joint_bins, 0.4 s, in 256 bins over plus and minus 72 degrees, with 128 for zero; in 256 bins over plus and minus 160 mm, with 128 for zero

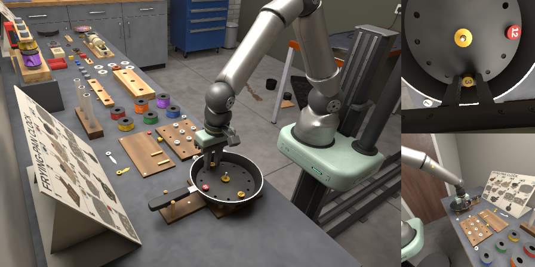R joints 24 26 27 111 -16 46 -78, 511 -14 47, 1 0 -100, 100 -1 1, 24. Torso joints 451. Camera 915 482 600, -48 -67 -57, -84 54 6

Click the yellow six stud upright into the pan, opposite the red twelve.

129 125 129 126 131 133 127 52 128
